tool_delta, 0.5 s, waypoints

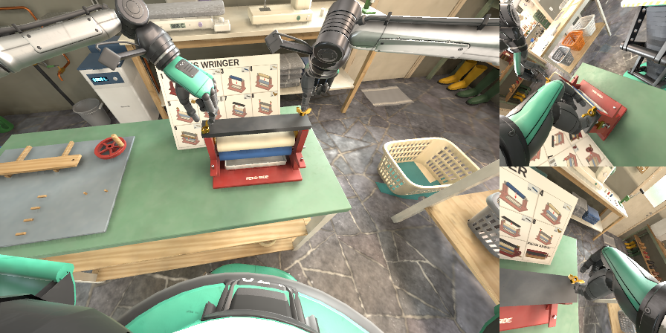R 151 304 431, 1 100 -1, 29 0 96, 12, tips 15 28 124, 15 66 125, 6 44 74, -10 40 66, -22 39 59. L -123 304 363, -1 100 0, -95 -1 30, 12, tips 15 -28 124, 15 -66 125, 6 -43 74, -10 -40 66, -21 -39 60. Base. Head 6 50. Camera 546, -1 82 58, 100 1 0

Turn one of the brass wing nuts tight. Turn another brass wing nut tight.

R499500501499500381501t500500500i500500500m500500501r500500500l500500500 L500500499502500381501t500500500i500500500m500500500r500500500l500500499 B500500500
